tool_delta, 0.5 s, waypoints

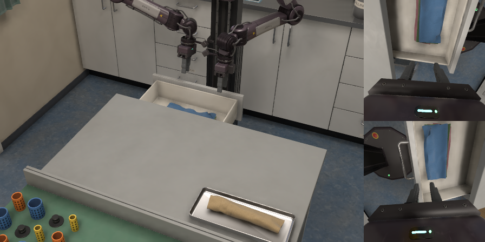R 1 1190 1897, -10 97 -23, -41 -25 -88, 28. L 161 1163 1710, -6 99 -14, 42 15 90, 50. Base. Camera 2069, -1 62 78, 100 1 0

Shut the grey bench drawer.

R515440507490500499500 L459484489507501499504 B500500500
